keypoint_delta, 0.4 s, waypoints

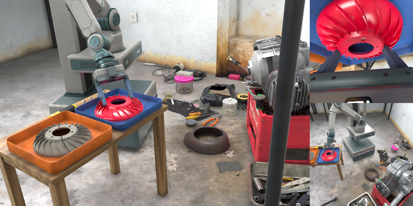R -164 481 1106, 28 81 -51, 87 0 48, 95. Base. Camera 952, -2 42 91, 100 6 0

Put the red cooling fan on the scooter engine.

R501494501508500504491500494 B500500500
